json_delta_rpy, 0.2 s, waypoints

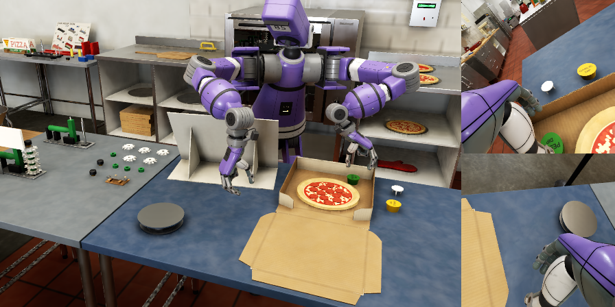R 584 -259 945, -7 50 -86, 24 -83 -50, 40, tips 15 19 124, 23 74 126, 6 75 125, -10 40 66. L 393 209 908, 1 0 -100, -26 -97 0, 60, tips 15 -9 125, 24 -84 126, 7 -84 125, -10 -40 66. Base. Camera 1721 -429 1570, -91 10 -41, 11 99 1

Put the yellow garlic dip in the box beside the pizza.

{"right": {"position": {"x": 0.3, "y": 0.2, "z": 0.1}, "thumb": {"thumb_x": 0.1, "thumb_y": -0.6, "thumb_z": -0.3}, "middle": {"middle_x": 0.0, "middle_y": -0.1, "middle_z": 0.0}, "ring": {"ring_x": 0.0, "ring_y": -0.1, "ring_z": 0.7}}, "left": {"position": {"x": 40.1, "y": 15.7, "z": 14.2}, "rotation": {"roll": 0.0, "pitch": 0.3, "yaw": 6.5}, "grip": 0.62, "thumb": {"thumb_x": -0.1, "thumb_y": -0.1, "thumb_z": 0.0}, "index": {"index_x": 0.0, "index_y": -0.1, "index_z": 0.0}, "middle": {"middle_x": 0.0, "middle_y": -0.2, "middle_z": 0.0}, "ring": {"ring_x": 0.0, "ring_y": 0.0, "ring_z": -0.1}}, "base": {"forward": -0.3, "left": -0.1, "turn_left": 0.0}}
